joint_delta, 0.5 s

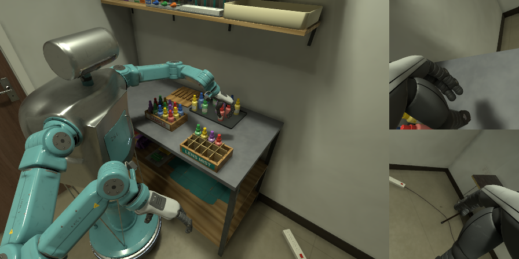R joints 33 65 -2 131 61 -95 37, 439 -348 187, 0 0 -100, 100 0 0, 96, tips 15 -12 123, 21 106 124, 4 106 125. L joints 88 47 -73 102 51 -85 67, 587 253 163, 2 0 -100, -97 -26 -2, 27, tips 15 -26 124, 24 -68 125, 7 -68 125. Torso joints 289. Base. Camera 548 -621 752, -10 78 -62, 99 14 1

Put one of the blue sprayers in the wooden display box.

R503500499500501498501500 L501613512356572624305501t500500500i500500500m500501500 B500500500
